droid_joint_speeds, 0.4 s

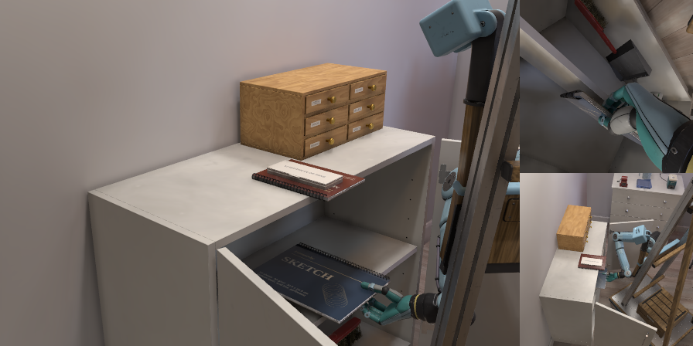R joints -6 115 30 128 -37 -101 112, 464 304 483, 55 76 34, 26 23 -94, 5, tips 15 39 123, 21 58 125, 5 59 125, -12 56 122, -27 56 109. Torso joints 437. Camera -793 647 1270, 94 -6 -35, -6 -100 0

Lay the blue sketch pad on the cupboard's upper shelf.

[-0.06, -0.02, 0.02, 0.07, 0.04, -0.08, -0.01, 1.00, 0.000, 0.000, 0.000, 0.000, 0.000, 0.000, 0.000, 0.000, 0.000, 0.000, 0.000, 0.000, 0.000, 0.000, 0.000, -0.073]
